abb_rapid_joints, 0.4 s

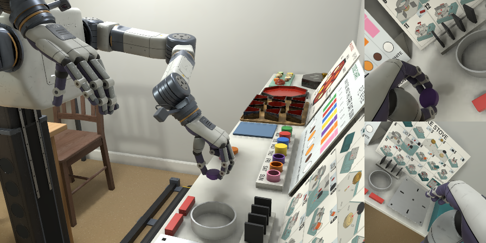R joints 85 80 -59 126 -101 86 -136, 460 -333 301, 0 0 -100, 100 0 0, 96, tips 15 -12 123, 21 106 124, 4 106 125, -13 107 122, -28 104 102. L joints 81 6 -97 80 45 -74 84, 609 -76 60, 0 0 -100, -100 0 0, 26, tips 15 -28 124, 25 -69 125, 7 -70 125, -10 -40 59, -21 -40 54. Torso joints 688. Base. Camera 848 -796 459, -38 87 -33, 92 38 -5
T_ROB_R: MoveAbsJ [85.4,80.0,-58.8,125.8,-101.2,85.8,-135.7], vmax, fine, tool0;
T_ROB_R: g_MoveTo 96.0;
T_ROB_R: Set_thumb [15.0,-12.0,123.1];
T_ROB_R: Set_index [21.1,105.7,124.2];
T_ROB_R: Set_middle [4.0,106.3,125.3];
T_ROB_R: Set_ring [-12.5,106.7,121.6];
T_ROB_R: Set_little [-28.1,104.4,102.2];
T_ROB_L: MoveAbsJ [80.6,5.6,-97.2,79.7,44.6,-73.7,84.0], vmax, fine, tool0;
T_ROB_L: g_MoveTo 26.5;
T_ROB_L: Set_thumb [15.2,-28.1,123.9];
T_ROB_L: Set_index [24.7,-69.4,125.1];
T_ROB_L: Set_middle [6.8,-69.7,124.6];
T_ROB_L: Set_ring [-9.8,-40.2,59.3];
T_ROB_L: Set_little [-21.2,-39.7,53.8];
Set_torso [687.7];
Set_base [0.0,0.0,0.0];

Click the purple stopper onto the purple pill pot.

T_ROB_R: MoveAbsJ [85.8,79.7,-58.5,125.5,-100.8,86.5,-135.9], vmax, fine, tool0;
T_ROB_L: MoveAbsJ [82.8,13.5,-97.8,76.3,48.9,-65.9,75.0], vmax, fine, tool0;
T_ROB_L: g_MoveTo 11.6;
T_ROB_L: Set_thumb [19.5,-65.5,106.1];
T_ROB_L: Set_index [21.2,-47.8,118.2];
T_ROB_L: Set_middle [5.9,-49.9,116.7];
T_ROB_L: Set_ring [-9.8,-41.1,56.9];
T_ROB_L: Set_little [-21.5,-41.7,50.5];
Set_torso [683.6];
Set_base [0.0,0.2,0.0];
